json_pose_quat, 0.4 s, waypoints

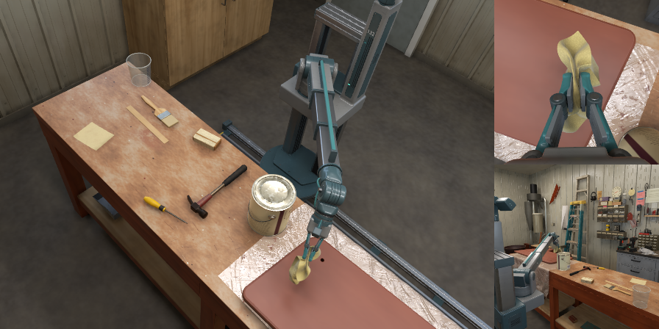R 880 589 1103, 55 22 -80, 36 -93 -1, 7. Base. Camera 1581 803 2383, -50 -37 -78, -68 72 9
{"arm": {"position": [0.880, 0.589, 1.103], "rotation": [0.061, -0.933, -0.174, -0.308], "gripper": 0.007}, "base": [0.000, 0.000, 0.000]}

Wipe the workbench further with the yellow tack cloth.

{"arm": {"position": [0.877, 0.549, 1.156], "rotation": [0.054, -0.938, -0.157, -0.303], "gripper": 0.005}}
